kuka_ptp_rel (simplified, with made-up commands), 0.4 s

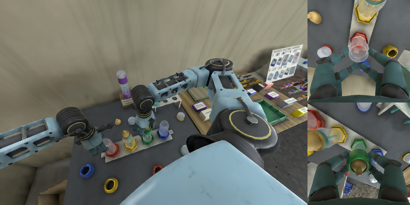R joints 84 61 -93 138 81 -87 158, 323 -172 157, 0 0 -100, 17 -98 0, 42, tips 19 -29 131, 19 29 131, -19 29 131, -19 -29 131. L joints 94 26 -105 109 -92 76 -104, 395 37 136, 1 0 -100, -99 14 -1, 41, tips 19 28 131, 19 -29 131, -19 -9 126, -19 9 126. Torso joints 711. Base. Camera 114 -50 628, 51 -41 -76, -63 -78 0

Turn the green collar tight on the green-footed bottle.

R: PTP_REL {A1 1.07, A2 -0.16, A3 -1.16, A4 0.21, A5 -0.24, A6 0.36, A7 -42.58}
R: GRIP(54.4)
R: SET_thumb({thumb_x 0.0, thumb_y -3.5, thumb_z 0.0})
R: SET_index({index_x 0.0, index_y 2.3, index_z 0.1})
R: SET_middle({middle_x 0.0, middle_y 2.3, middle_z 0.1})
R: SET_ring({ring_x 0.0, ring_y -2.2, ring_z 0.0})
L: PTP_REL {A1 2.94, A2 0.83, A3 2.85, A4 1.31, A5 3.68, A6 3.08, A7 0.38}
L: GRIP(60.6)
L: SET_thumb({thumb_x 0.0, thumb_y 6.4, thumb_z 0.1})
L: SET_index({index_x 0.0, index_y -4.9, index_z -0.4})
L: SET_middle({middle_x 0.0, middle_y -18.9, middle_z 3.1})
L: SET_ring({ring_x 0.0, ring_y 18.7, ring_z 3.1})
